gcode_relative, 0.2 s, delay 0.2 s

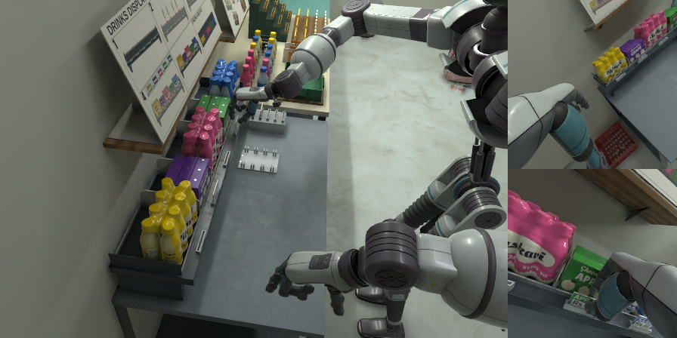R 774 -196 188, 33 2 -94, 93 -18 32, 4, tips 21 41 153, 24 75 155, 9 55 93. L 488 648 357, 0 1 -100, -99 17 0, 85, tips 21 14 152, 22 -130 152, 9 -54 93. Base. Camera 562 1095 1089, 8 -74 -67, -99 -15 5

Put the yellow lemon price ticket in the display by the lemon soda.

T1 G91 G1 X-12.5 Y-34.2 Z13.2 A-0.4 B0.2 C-0.5 S5.3
T2 G91 G1 X0.0 Y0.0 Z0.0 A0.0 B0.0 C0.0 S85.4
